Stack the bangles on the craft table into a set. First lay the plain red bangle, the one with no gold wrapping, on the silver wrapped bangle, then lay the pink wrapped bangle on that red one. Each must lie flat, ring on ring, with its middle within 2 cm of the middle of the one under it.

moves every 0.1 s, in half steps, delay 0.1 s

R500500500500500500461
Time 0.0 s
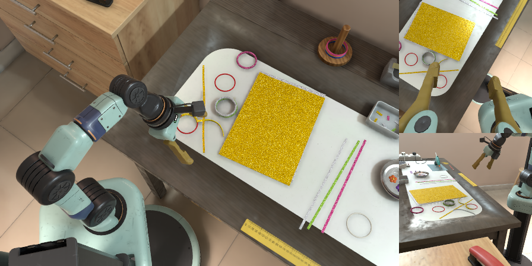C566 R491692332548588497471513405100e430646295

R505502511498496499500
R511506526495490497500
R518512547491484496500
R527516563490478492500
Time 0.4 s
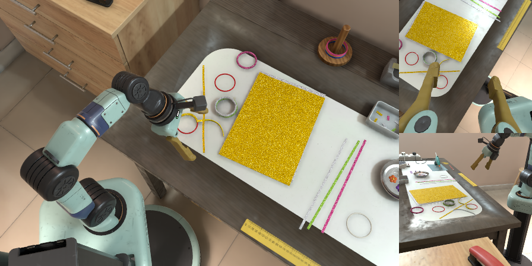C566 R494694337549587497477509403100e433646299

R530520577487474491500
R533522587487470489500
R534524590486468487500
R534526592486466485500
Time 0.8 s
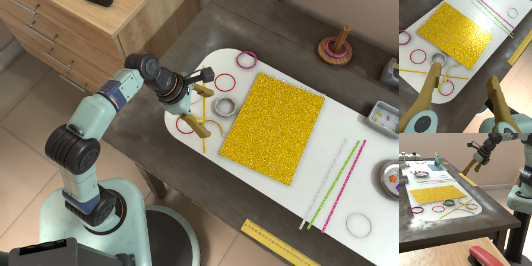C566 R500698351554584497494500400083e439647308

R532528591485468483500
R530530591487468483500
R527532588487466483500
R525534587487466483500
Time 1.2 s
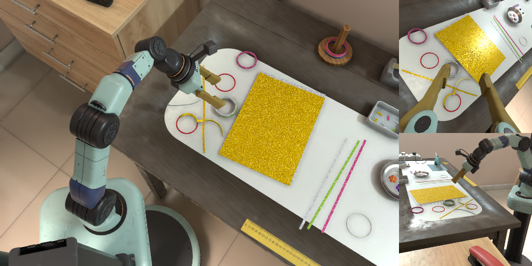C566 R507705372564577501519486403061e446656326

R522538585487468483500
R521544581487468483500
R519546572487470483500
R514546562488474485500
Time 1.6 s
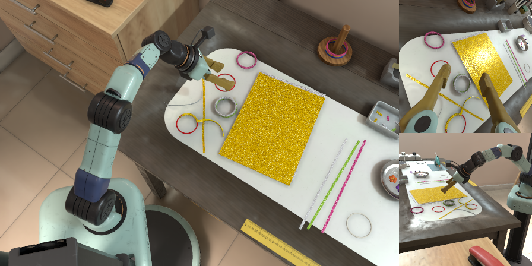C566 R512714388572569508536473411061e449667337

R511542549491478488500
R509538535492482492500
R506528523494486493500
R504520515497492495500
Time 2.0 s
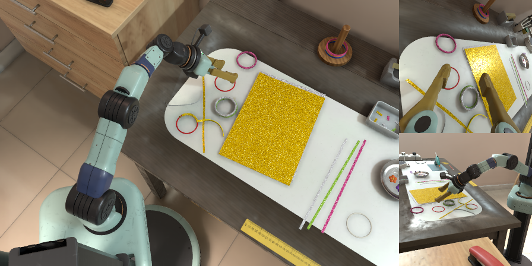C566 R514721396575566512544464418061e450674342

R502510508
R501504504500498500500
hold
hold
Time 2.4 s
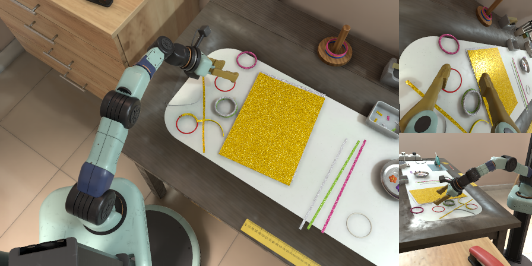C566 R514723397575565513546463419061e451676343

R500502500
R499520502500504500500
R497538505500508500500
R498542507
R499536504
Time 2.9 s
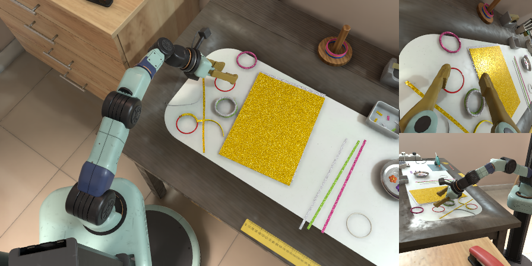C566 R514728398576565511543463418061e451681345

R500524500500500500500
R500516500
R499510502
R497508505
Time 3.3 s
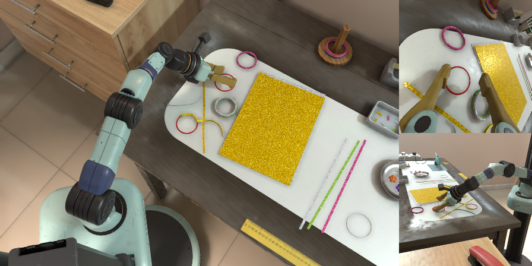C566 R514732398576564511543463418060e451683346

R497510505
R497510505
R499510504
R501508502
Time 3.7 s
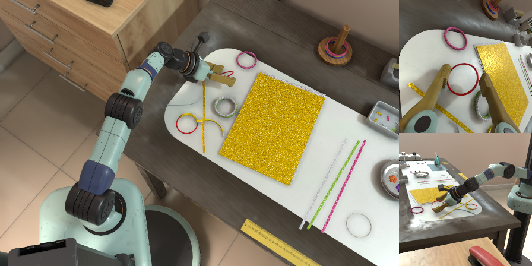C566 R513733399576564511543464417061e451684346

R501506502
hold
hold
R501508502498500501495
R499508504
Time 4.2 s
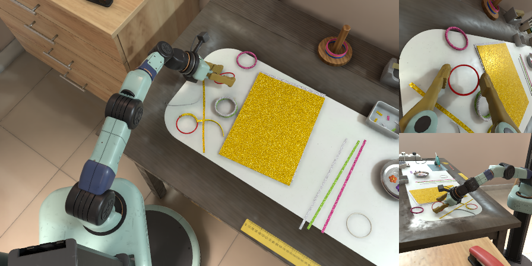C566 R513733400576564511543463418060e451685347

hold
R500510506
hold
hold
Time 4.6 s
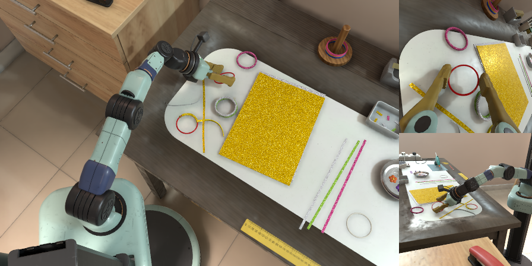C566 R513733400576564510543463417058e451686347

R497510505498500501500
hold
hold
hold
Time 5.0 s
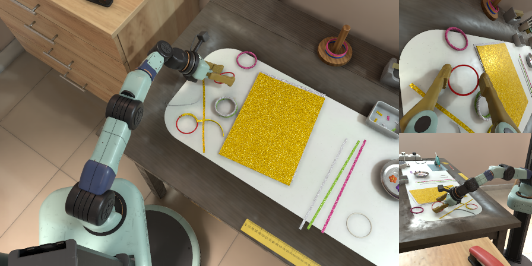C566 R513733400576564510542463417058e451687347

R501508502
R500506500
R503506495
R506508490
R510508481
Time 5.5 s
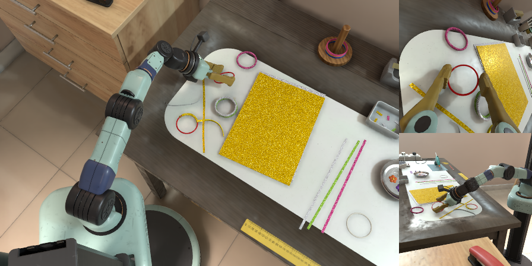C566 R513733400576564511543463418057e451684346

R513508472
R518508466
R520508464496500501497
R518508466496502501496
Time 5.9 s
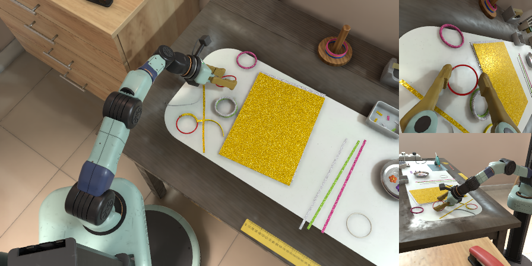C566 R515732395576564512543464417055e452678343

R515508469
R512508474
R508508483496500499500
R504508493496500501503
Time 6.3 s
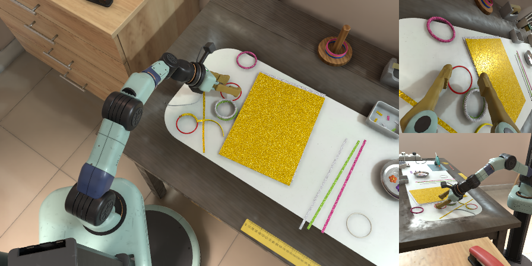C566 R517733390576564511543464417052e453674341

hold
hold
R501502502500500500500
hold
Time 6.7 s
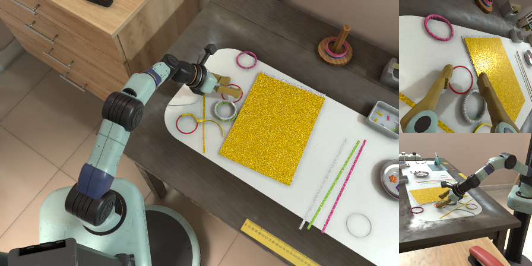C566 R518733389576564511543464417052e453674341

hold
R502502499
hold
hold
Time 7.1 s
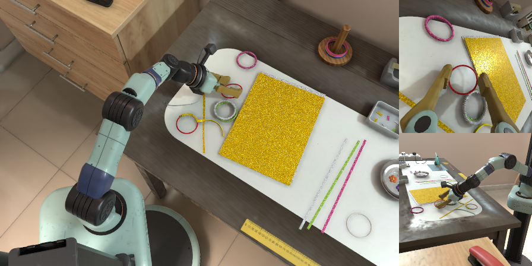C566 R518733389576564512543464417055e453674341

hold
hold
hold
R500498500
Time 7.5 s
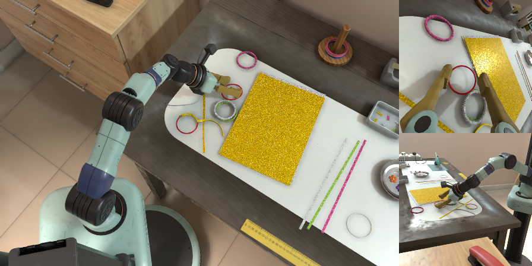C566 R518733389576564512543464417055e453674341

R500496500
R500490500
R500486500
R500486500
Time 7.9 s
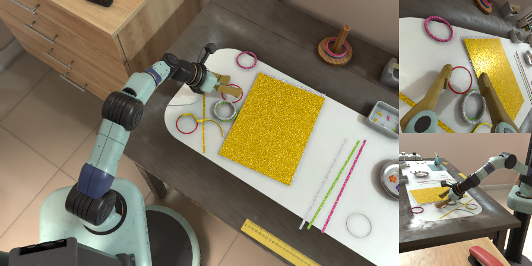C566 R518731389576564511543464417055e453674340

R500488500
hold
hold
hold
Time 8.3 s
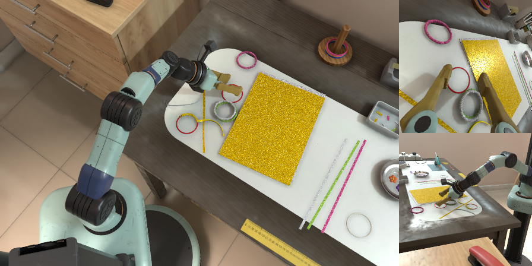C566 R518729389576564511543464417055e452672340

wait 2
R507500496498512501506
R511502493498522499500
R509510494498526499500
R503516495496526499500
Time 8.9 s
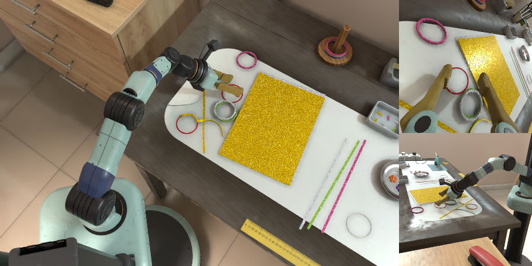C566 R519730388577564501532463413061e453679343

R501516496498516501500
R499512498
R500508500
R500508500
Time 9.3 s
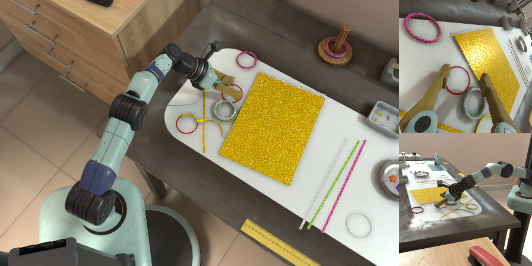C566 R519732388576564495526463411061e454684345

R501508502498500501500
R499508504
R500510506
R498510507
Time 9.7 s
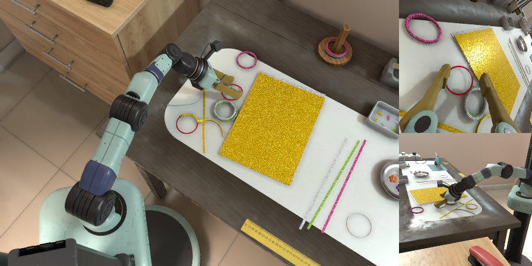C566 R519732388577564495526463411060e454686346

R499510504
R501510502
hold
hold
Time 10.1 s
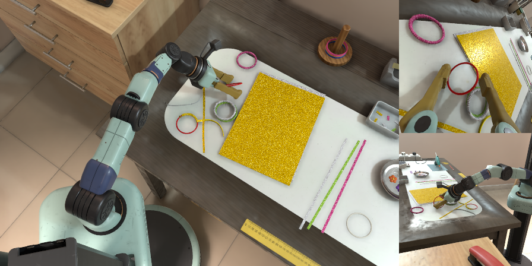C566 R519733389576564495526463411061e453687346

R501506498
hold
hold
hold
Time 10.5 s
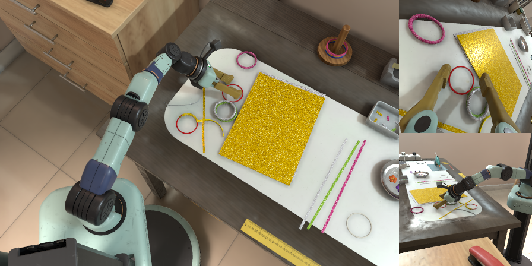C566 R519733389576564496526463411061e453687346

hold
R501502498
R501496498
R501492498
R502488499
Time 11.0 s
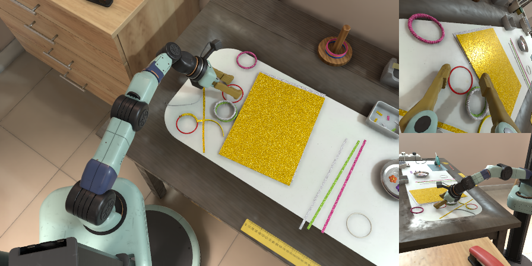C566 R519732389576565495526462411061e453687346

R501488498
R501492498
R499496498
hold
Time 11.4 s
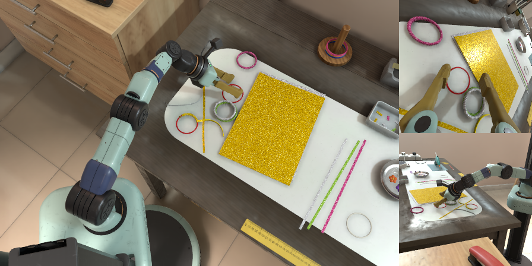C566 R519730389576565495526462411061e453685346

hold
hold
R503502497500500500497
R504504493
R502508493
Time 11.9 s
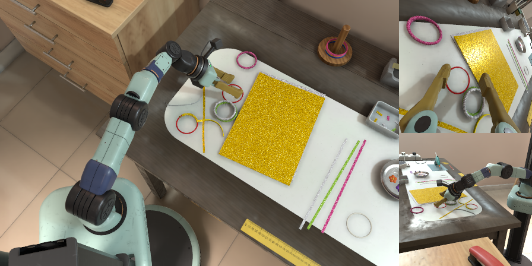C566 R519731388576564495526462411060e454684345

R499512498
R500512500
R501510502
hold
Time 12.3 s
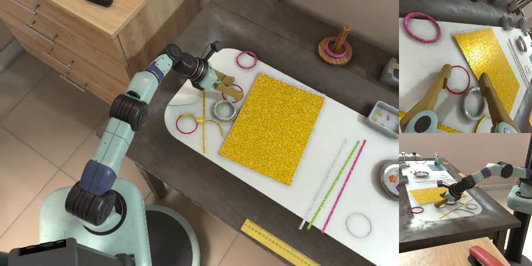C566 R519732388577564495526462411057e454685345

R499510504
R498510507
R498510509
R498512507
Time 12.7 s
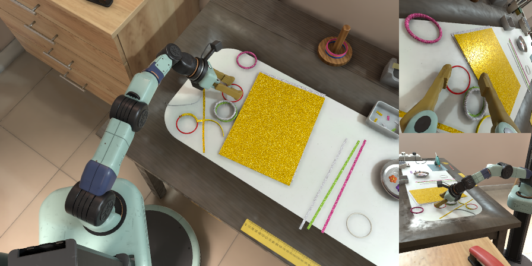C566 R519732388577564495526463411057e454686346

R500512506
hold
hold
hold
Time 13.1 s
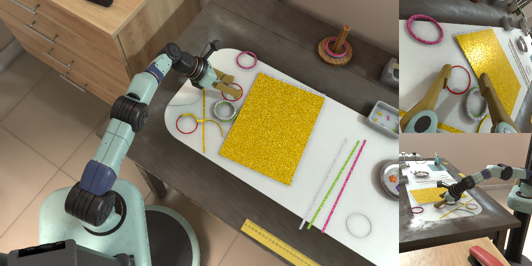C566 R519732389577564495526463411057e454687346

R500506500
R501500498
R502496499
R500494500
R498494501
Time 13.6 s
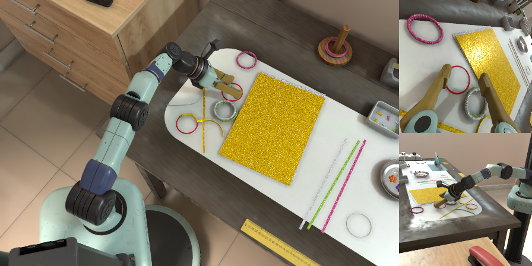C566 R519732389576565495526462411058e454686346

hold
hold
hold
R501502502
hold
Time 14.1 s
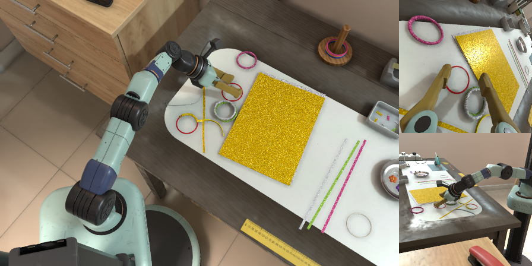C566 R519731389576564495526462411058e453686346

R501506502
R501508502
R500508500
R500508500
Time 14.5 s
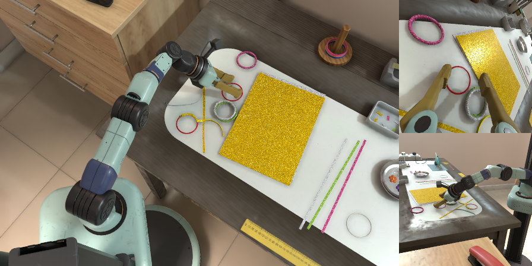C566 R519732389576564495526462411058e453688346

R501510502
R499510504
R499510504
R500510506
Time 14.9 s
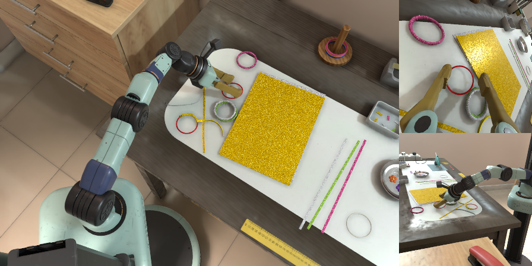C566 R519732390577564495526463411057e454688346

R499512504
hold
hold
R501506498
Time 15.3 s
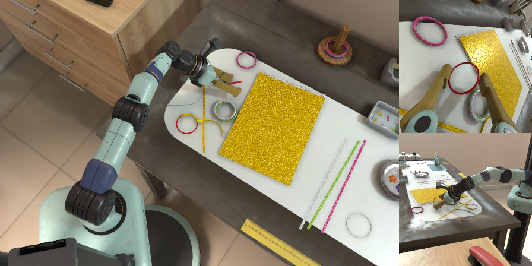C566 R518733391577564496526463411058e453690347

hold
hold
hold
R503506495
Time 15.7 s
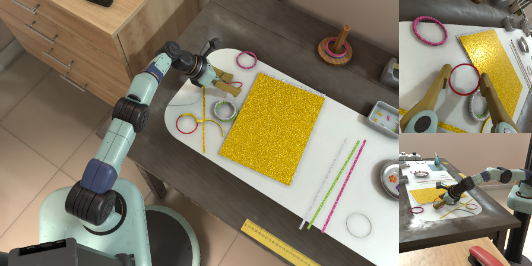C566 R518733391576564496526463411058e453691347

R504504493
R505504488
R506504484
R509504479
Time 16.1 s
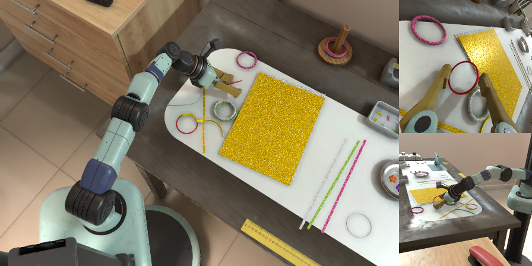C566 R519733390576564496527463411058e453687346

R509504473
R509504473
R509504473
R509504477
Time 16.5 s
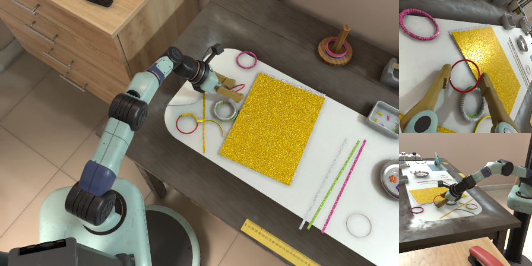C566 R520733385576564496527463411058e454680343

R506506482
hold
hold
hold
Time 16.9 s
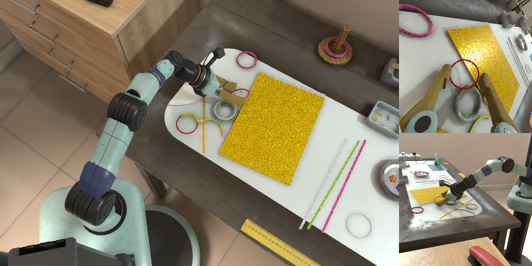C566 R521733383576564496526463411058e454678342

hold
hold
R501504496498504501500
R498504494498508501500
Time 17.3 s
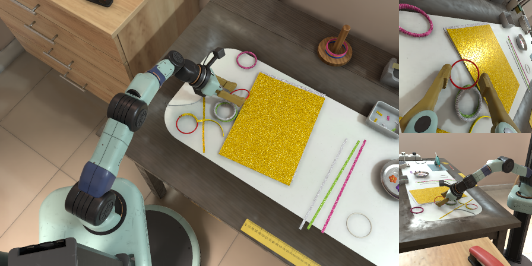C566 R521733383576564496526463411058e454678342

R497504495498510501500
R493504496498512499500
R493504496498512499500
R493504496498510501500
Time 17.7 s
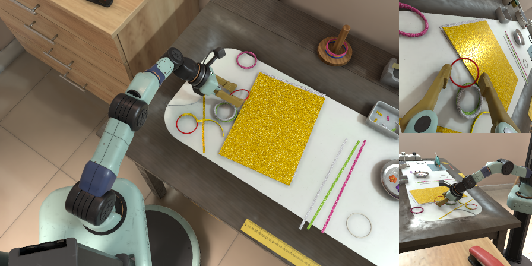C566 R520733382576564489518463409058e454682344

R493504498497506503500
R496504499497504503500
R496504499498502501500
hold
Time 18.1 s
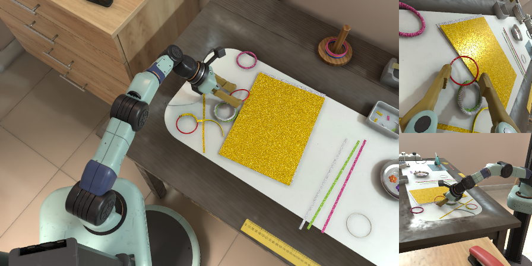C566 R519733382575564486515462408058e454684345

hold
hold
hold
hold
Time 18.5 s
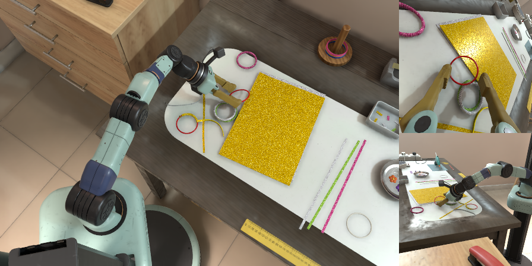C566 R519733382576564486515463408058e454684345

R498502501
R498498501
R499494502
R499488502
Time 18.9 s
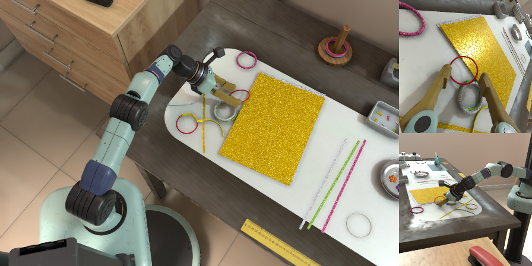C566 R519732382575564486515462409058e454684345

R500486500
R500488500
R500492500
hold
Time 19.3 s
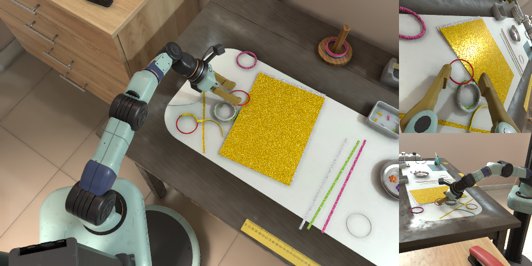C566 R519730382575564486515462409058e454683345

R500498500
hold
hold
R501498502497494497518
R502496501494486493500
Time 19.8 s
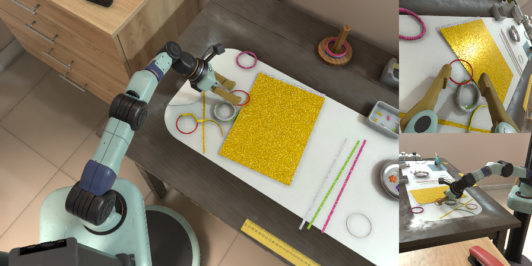C566 R519730382575564486515462409058e453683345

R502494501494478491500
R501494502496474491500
R502494501498468492500
R505494503501466496500
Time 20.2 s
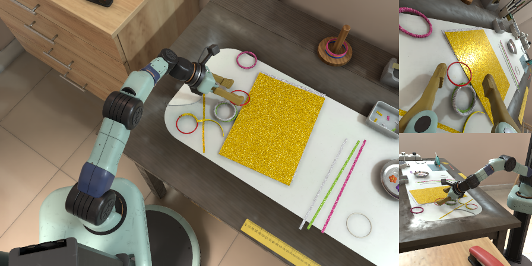C566 R519729383581559496527457414076e452676342

R505496503506466500500
R504498501509466504500
R504500501510466508500
R507502502513468511500
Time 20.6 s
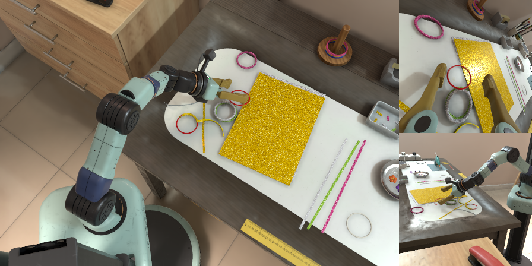C566 R520728383579558519548461422076e452667335

R509504502514470515500
R508506500513472517500
R506508500511472520500
R507506504510472522500
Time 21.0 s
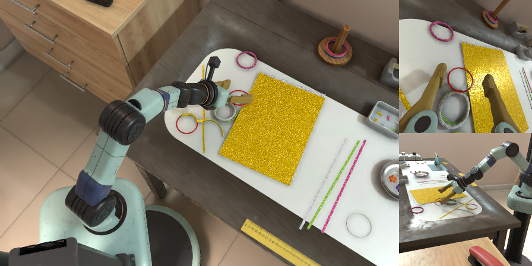C566 R522729383566563541568474431076e456662328

R507508502507472521500
R505508503502472522500
R502508501497474519500
R501510498492480517500
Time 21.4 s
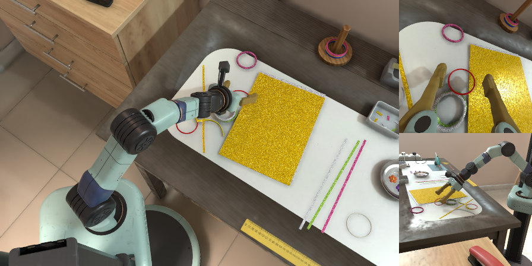C566 R523730384545570555583489446076e462663324

R502506499494484510500
R500504500495488505500
R500502500497494503500
hold
